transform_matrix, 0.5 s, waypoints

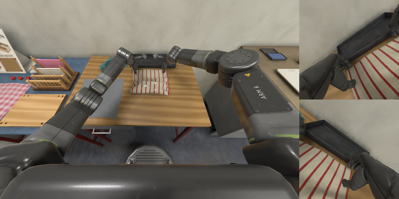R 703 -106 837, 3 8 -100, 100 0 3, 44, tips 15 18 125, 21 77 126, 4 77 125, -12 77 122, -28 79 110. L 694 104 838, 3 -8 -100, -100 0 -3, 43, tips 15 -18 124, 21 -76 125, 4 -76 126, -12 -77 122, -27 -79 109. Base. Head 0 54. Camera 91 0 1358, 54 0 -84, 0 -100 0
right matrix: -0.005 1.000 0.030 0.703 0.997 0.002 0.080 -0.106 0.080 0.031 -0.996 0.837; gripper: 0.044; thumb: 0.015 0.018 0.125; index: 0.021 0.077 0.126; middle: 0.004 0.077 0.125; ring: -0.012 0.077 0.122; little: -0.028 0.079 0.110
left matrix: 0.002 -1.000 0.031 0.694 -0.997 -0.004 -0.080 0.104 0.080 -0.031 -0.996 0.838; gripper: 0.043; thumb: 0.015 -0.018 0.124; index: 0.021 -0.076 0.125; middle: 0.004 -0.076 0.126; ring: -0.012 -0.077 0.122; little: -0.027 -0.079 0.109
base: 0.000 0.000 0.000
head: 0.000 0.949

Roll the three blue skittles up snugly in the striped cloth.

right matrix: -0.004 0.999 0.032 0.705 0.997 0.002 0.080 -0.106 0.080 0.032 -0.996 0.815; middle: 0.004 0.076 0.125
left matrix: 0.002 -1.000 0.031 0.696 -0.997 -0.004 -0.080 0.104 0.081 -0.031 -0.996 0.816; index: 0.021 -0.076 0.126
